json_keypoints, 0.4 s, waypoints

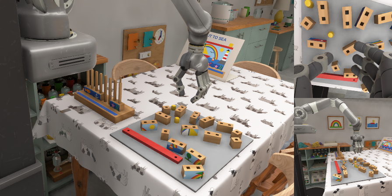R 601 -117 174, -1 -2 -100, 17 -99 2, 42, tips 0 -34 176, 30 32 178, 0 32 178, -30 31 179. Base. Camera -275 -646 612, 68 59 -43, 68 -73 8
{"arm": {"points": [601.9, -114.5, 293.6, 595.3, -86.7, 173.0, 605.9, -147.8, 174.3], "thumb": [0.0, -33.7, 176.3], "index": [30.3, 31.6, 178.4], "middle": [0.0, 31.7, 178.1], "ring": [-30.3, 31.2, 178.6]}, "base": [0.0, 0.0, 0.000]}

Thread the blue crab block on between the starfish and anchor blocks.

{"arm": {"points": [698.8, -169.8, 222.4, 703.4, -142.0, 101.6, 692.9, -203.3, 103.1], "thumb": [0.0, -33.8, 176.2], "index": [30.3, 31.7, 178.3], "middle": [0.0, 31.8, 178.0], "ring": [-30.3, 31.3, 178.5]}}
